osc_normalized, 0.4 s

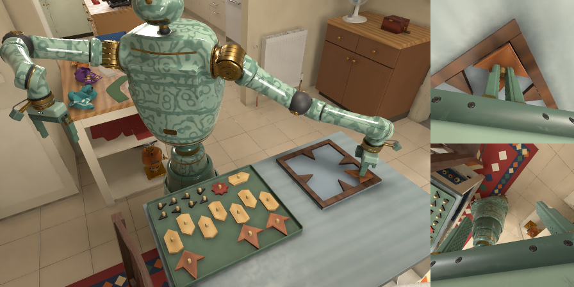R 424 -249 1120, 0 0 -100, 0 -100 0, 110. L 82 776 845, 0 0 -100, 100 -9 0, 11. Base. Camera 998 463 1670, -74 -23 -63, -26 96 -5

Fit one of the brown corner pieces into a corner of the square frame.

[0.000, 0.000, 0.000, 0.000, 0.000, 0.000, -1.00, 0.003, 0.012, -0.052, 0.000, 0.000, 0.000, 0.99, 0.000, 0.000, 0.000]
